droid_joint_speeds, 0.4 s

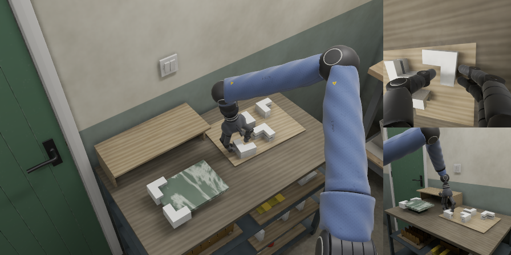R joints 1 117 -32 100 -68 16 61, 396 -889 64, -20 -12 -97, 81 54 -23, 50, tips 0 -37 176, 15 35 178, -15 36 178. Torso joints 595. Base. Camera 339 259 1305, 16 -69 -71, -98 -19 -4

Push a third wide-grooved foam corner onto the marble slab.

[0.00, 0.00, 0.00, 0.00, 0.00, 0.00, 0.00, 0.89, 0.000, 0.029, 0.000, 0.000, -0.025, -0.001, 0.000, -0.034, 0.000, 0.000, 0.000, 0.000, 0.000]
